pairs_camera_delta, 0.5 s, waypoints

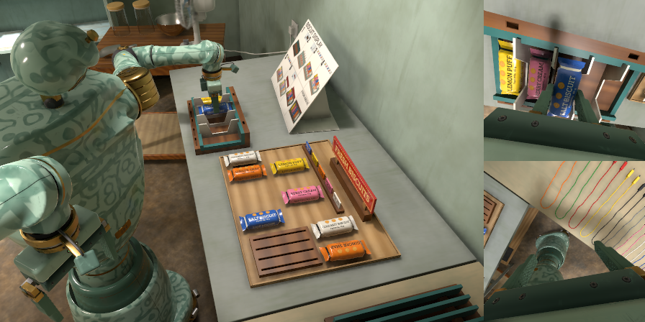R -252 192 588, 3 75 66, -46 60 -66, 110. L -99 -204 1371, 3 75 66, 19 64 -74, 41. Base. Camera 838, -3 -75 -66

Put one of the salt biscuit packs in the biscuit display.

R: position x=+1 y=+0 z=-1 | L: position x=+2 y=+30 z=+27 rotation rx=+0.1 ry=+0.1 rz=-0.2 grip=-2 | base forward=+0 left=+0 turn_left=+0.0
